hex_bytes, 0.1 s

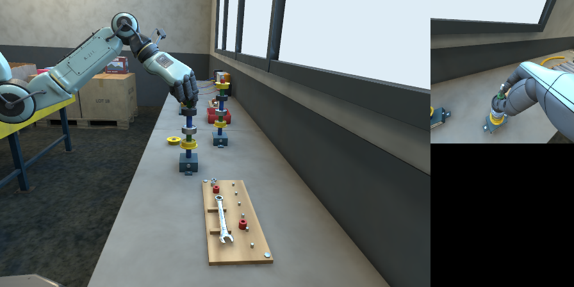R -73 167 811, 30 88 35, 75 0 -66, 3, tips 20 39 148, 21 70 150, 8 54 76, -13 51 67. Camera 394, 2 35 94, 100 -5 0

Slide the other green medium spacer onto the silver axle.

800800800800800800FFF800800800800800800800800800800800800
